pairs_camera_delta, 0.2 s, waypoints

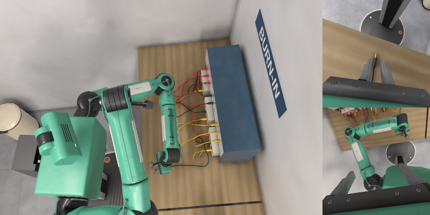R -121 2 1053, 6 13 99, 8 99 -14, 110. L -21 327 1553, -34 46 82, -23 -89 40, 22. Base. Camera 1611, -8 -38 -92

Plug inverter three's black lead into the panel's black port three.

R: position x=+0 y=+0 z=+0 | L: position x=+2 y=+9 z=+17 rotation rx=+0.0 ry=+0.0 rz=+0.0 | base forward=+0 left=+0 turn_left=+0.0
